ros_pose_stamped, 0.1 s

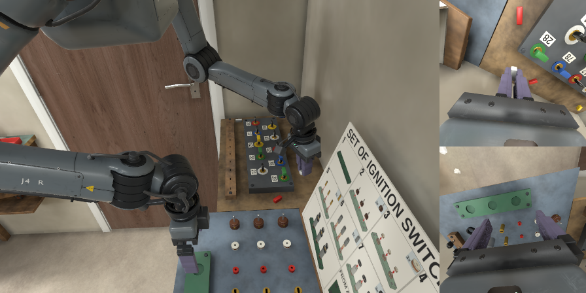R 90 -237 108, 0 0 -100, 0 100 0, 94. L 401 46 64, 12 5 -99, -38 93 0, 11. Base. Camera 211 -603 652, -8 80 -59, 99 2 -10
right_pose: {position: {x: 0.0897, y: -0.2366, z: 0.1081}, orientation: {x: 0.000, y: -1.000, z: 0.000, w: 0.000}}
right_gripper: {position: 0.0940}
left_pose: {position: {x: 0.4014, y: 0.0459, z: 0.0636}, orientation: {x: -0.193, y: 0.979, z: 0.011, w: 0.061}}
left_gripper: {position: 0.0110}
base: {forward: 0.0000, left: 0.0000, turn_left: 0.000}

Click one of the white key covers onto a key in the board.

right_pose: {position: {x: 0.0900, y: -0.2365, z: 0.1081}, orientation: {x: 0.000, y: -1.000, z: 0.000, w: 0.000}}
left_pose: {position: {x: 0.3755, y: 0.0604, z: 0.0636}, orientation: {x: -0.311, y: 0.948, z: 0.018, w: 0.060}}
left_gripper: {position: 0.0000}
base: {forward: -0.0002, left: 0.0000, turn_left: 0.000}
